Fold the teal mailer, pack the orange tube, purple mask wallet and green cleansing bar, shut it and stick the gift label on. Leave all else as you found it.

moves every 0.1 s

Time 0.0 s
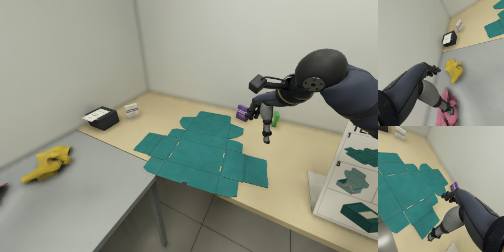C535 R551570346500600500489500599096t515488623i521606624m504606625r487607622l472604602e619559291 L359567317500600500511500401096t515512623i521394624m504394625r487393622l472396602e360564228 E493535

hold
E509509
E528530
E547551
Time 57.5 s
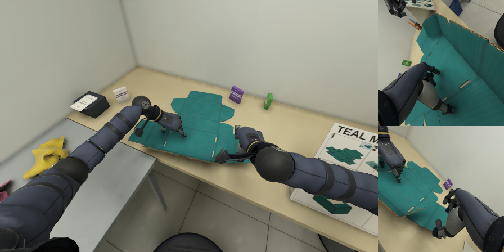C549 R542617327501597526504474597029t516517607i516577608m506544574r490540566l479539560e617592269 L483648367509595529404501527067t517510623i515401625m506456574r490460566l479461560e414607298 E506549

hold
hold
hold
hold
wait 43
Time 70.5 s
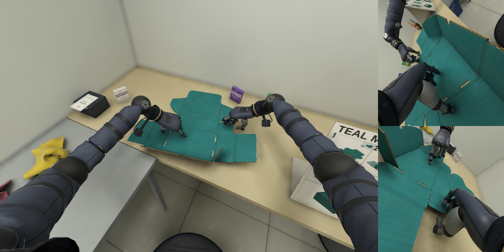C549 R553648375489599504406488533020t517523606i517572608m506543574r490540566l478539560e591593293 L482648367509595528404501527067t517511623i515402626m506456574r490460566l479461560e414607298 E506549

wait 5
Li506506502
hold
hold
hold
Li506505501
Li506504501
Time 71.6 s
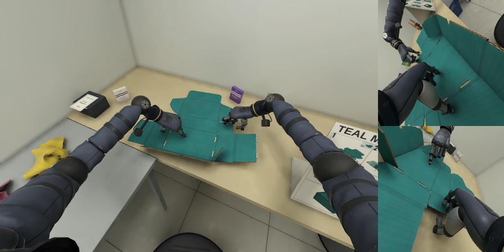C549 R553648376489599504406488533020t517523606i517572608m506543574r490540566l478539560e591593293 L482648367509595528404501527066t517510623i515402626m506456574r490460566l479461560e414607298 E506549

hold
Li506504501
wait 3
Li506505502
Li506506502
R498505505501500500500
R496511508504499499500
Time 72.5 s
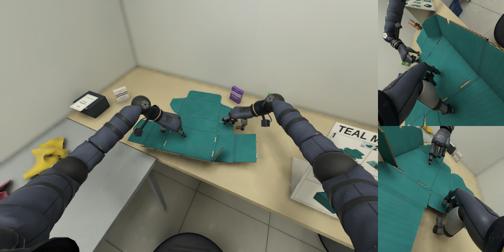C549 R553649376489599505406488533020t517523606i517572608m506543574r490540566l478539560e591593293 L482648367509595528404501527067t517510623i515401626m506456574r490460566l479461560e414607298 E506549

R490512509504498498500
R484508509502499499500
R482500508501500499500
R483491507502500498500
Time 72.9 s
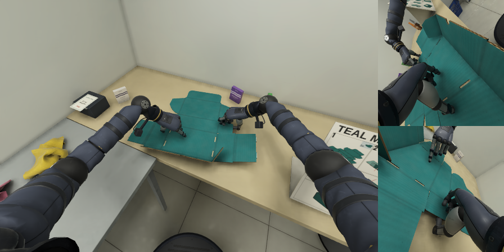C549 R548651379490599509406488531021t517522607i517571607m506543574r490540566l478539560e586594295 L482648367509595528404501527067t517510623i515402626m506456574r490460566l479461560e414607298 E506549

R482485507502500495500
R481479507503501493500
R476480508504501493500t499501500e501490505
R472485509505500495500e495491507
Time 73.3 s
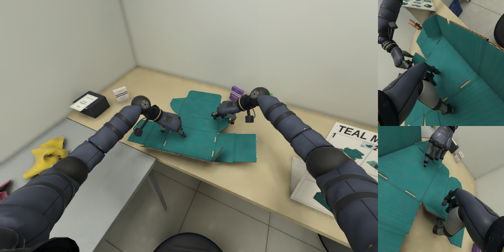C549 R541644381498599513405494531020t517522606i517571608m506543574r490540566l478539560e587591296 L482648367509595528404501527067t517510623i515402626m506456574r490460566l479461560e414607298 E506549

R468493511505500497500
R467501511503500498500
R469508510 Li506506502
R471515510
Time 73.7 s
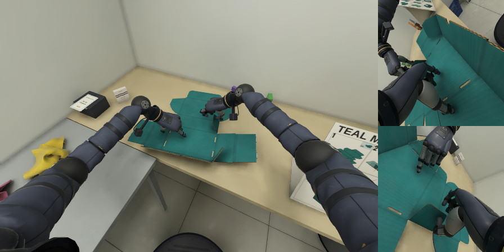C549 R528641385502598519405496531020t516522607i517571608m506543574r490540566l478539560e579590300 L482648367509595528404501527067t517510623i515402626m506456574r490460566l479461560e414607298 E506549

R477519508t500502500
R484519506
R492515504 Li506505501
hold
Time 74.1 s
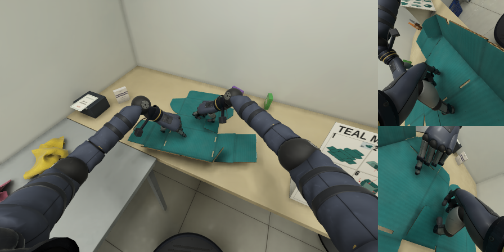C549 R519648387503598518405497531019t516523607i517571608m506543574r490540566l478539560e570591302 L482648367509595528404501527067t517510623i515402626m506456574r490460566l479461560e414607298 E506549

R503498502t501500500
R508490500i500499500
R514485499t501504500i501495500
R519486497500500500500
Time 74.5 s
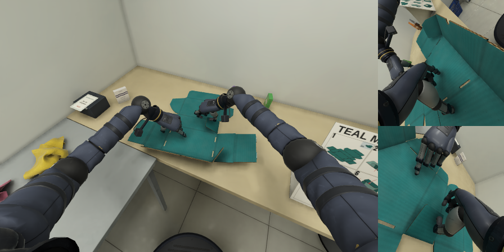C549 R522644386503598519405497531018t517524606i517570608m506543574r490540566l478539560e575590301 L482648367509595528404501527067t517510623i515401625m506456574r490460566l479461560e414607298 E506549

R521490497499500500500i501495500 Li506506502
R521495497498500500500t500502500i500495500
R519498498497499499500i500495500 Li506507502
R518501499496499499500t500502500i500495500
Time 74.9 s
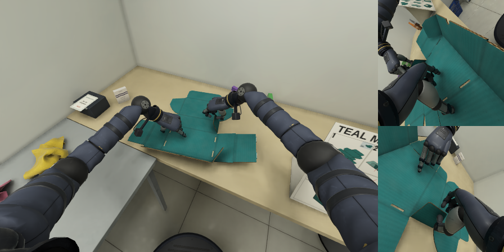C549 R531640384503598517405498530010t517528607i518564608m506543574r490540566l478539560e582590299 L482648367509595528404501527067t517510623i515401626m506456574r490460566l479461560e414607298 E506549

R517501500495499500500t501503500i501495500
R516502499495499500500t501504500i501495500
R511502500t500504500i501495500
Rt500503500i501495500
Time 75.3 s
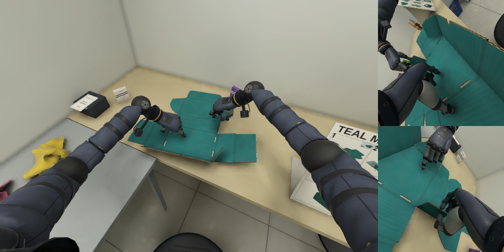C549 R537640382503599512404499529004t518532607i519558608m506543574r490540566l478539560e584589299 L482648367509595528404501527067t517510623i515402626m506456574r490460566l479461560e414607298 E506549

R501502502499500499500t499503500i500495500
Rt500503500i500495500
Rt500504500
Rt500501498i500498498
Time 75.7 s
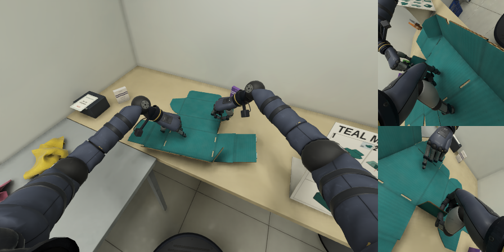C549 R538640382504599511404500529000t517535607i519552608m506544574r490540566l478539560e584588299 L482648367509595528404501527067t517510623i515402626m506456574r490460566l479461560e414607298 E506549

Rt501508495i502492494m500500498r500500498l501500498
Rt502515490i503486489m500500497r500500497l501500497
Rt503520487i504484487m500500497
R499503503m500500497r500500497l501500497
Rt503521487i504482487m500500497r500500497
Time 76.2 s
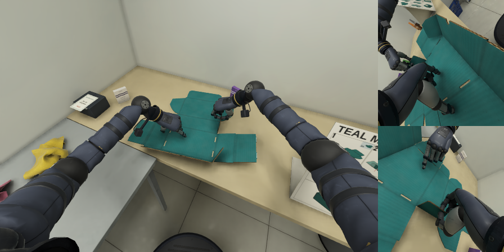C549 R537640383504599512404500529000t518536606i520551606m506544571r490540563l479539557e583588299 L482648367509595528404501527067t517510623i515402626m506456574r490460566l479461560e414607298 E506549

R500503502m500500497l501501498
Rm500500497r500500497l500500498
Ri504482486m500500497l500500498
hold
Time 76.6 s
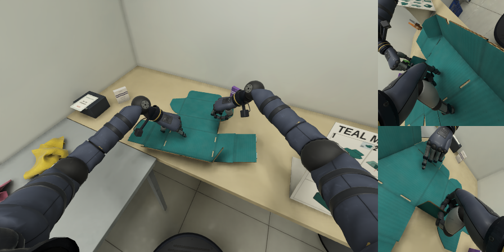C549 R537640383504599512404500529000t517537606i520551607m506544567r490540559l479540554e583588299 L482648367509595528404501527067t517510623i515402626m506456574r490460566l479461560e414607298 E506549

Rm500500497r500501498l500501498
hold
hold
Rm500501498r499501499l500501499
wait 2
R500503501500500500500r500501499l500501499e505498499
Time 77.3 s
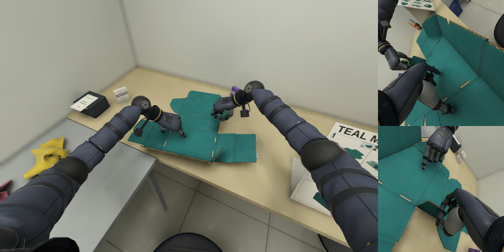C549 R537640383504599512404500529000t517537606i520551607m507545563r490541557l478541551e583588299 L482648367509595528404501527067t517510623i515402626m506456574r490460566l479461560e414607298 E506549

R499497494502500499500
R496492486504500498500
R494490477505500498500 Li505507502
R492490472506500498500i504481485r500501500
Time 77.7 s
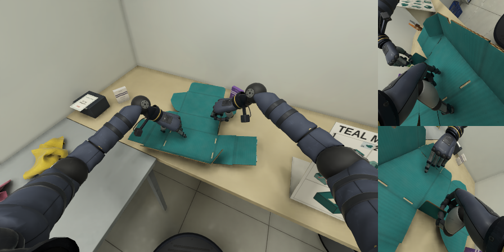C549 R536636375506598519404501529000t517537607i519551608m507545563r490542556l478542551e592589294 L482648366510596528404502528066t515509623i518400626m506456574r490460566l479461560e414607297 E506549

R490495469506500498500t503522485i505479483
R489500468506500499500
R489508468506499499500
R490515470506499498500 Li502508502
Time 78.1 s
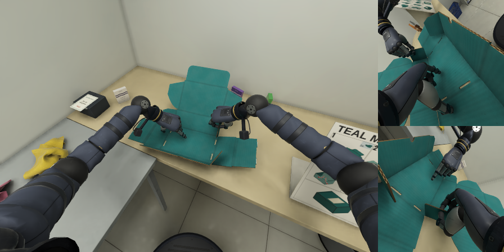C549 R532635363509595530404499529000t517537606i519551609m507545563r490543556l478542551e602592286 L482648366510596528404502529066t514509623i518400626m506456574r490460566l479461560e414607298 E506549

R492520474504500498500 Li501508502
R494521481503500498500
R497516491 L498518501i501508501
Li501508501
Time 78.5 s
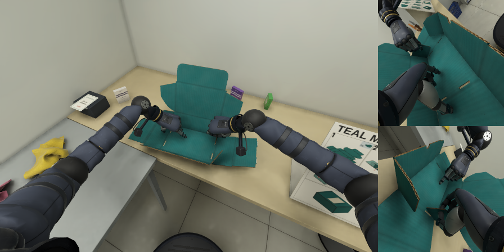C549 R530639356510593535404500529000t517537606i519551609m507545562r490543556l478542551e605596280 L482648366510596528404501529066t514509623i516400625m506456574r490460566l479461560e414607298 E506549

Rt504522486i506479481 L498518501i501507501
Rt503516491i504484487
Rt501505498i501495497 Li502508502
Rt500499500i500501501
R500506503t500498500i500502501 Li503509502
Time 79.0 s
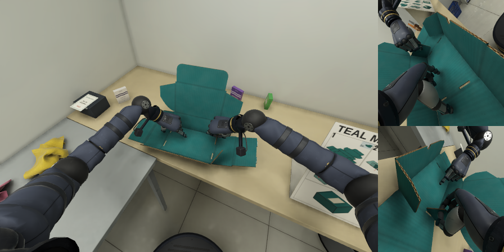C549 R530639356510593534404500529000t518537606i519551608m507545562r490543556l478542551e605596280 L483648366509596528404501528066t514509623i515400625m506456574r490460566l479461560e414607298 E506549

Rt500496500i500504501
Rt500495500i499506500m500500501
Rt499487500i498515499m500499506r500498504l500499501
Rt499486501i498516499m500499510r500499504l501498505
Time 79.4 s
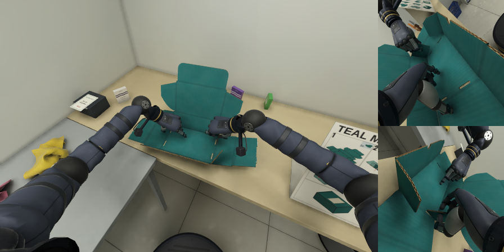C549 R530639356511593534404500529007t517530606i518558609m506545562r490542557l478542551e605596280 L483648366509596528404501528066t514509623i515400625m506456574r490460566l479461560e414607298 E506549

Rr500498507l500498504
Rt500497500m500500507l501498506
Rt501503499r500499505
Rr500500502l501499504 Li504508502
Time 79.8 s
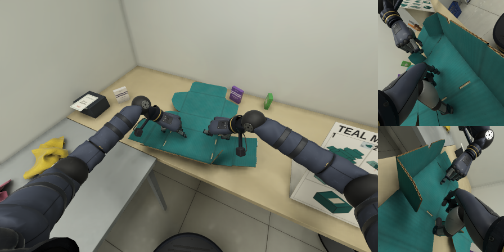C549 R530640355511593534404500529020t517522606i517570608m507544573r490540565l479539558e605596280 L483648366509596528404501529066t514509623i515400625m506456574r490460566l479461560e414607298 E506549

R500500502t500503500r500500502
R502492499496500501500
R504483495493500502500
R505479493492500502500
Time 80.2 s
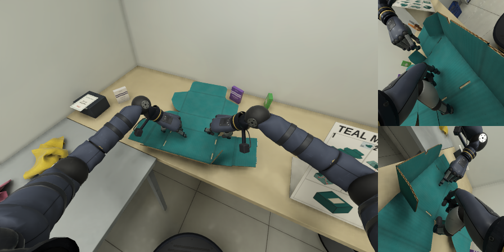C549 R531635353509596528404500529018t517524607i517570608m506544574r490540566l479539559e606594280 L483648366509596528404501528066t514509623i515400625m506456574r490460566l479461560e414607298 E506549

R504481494493500502500
R502489498495500501500
hold
hold
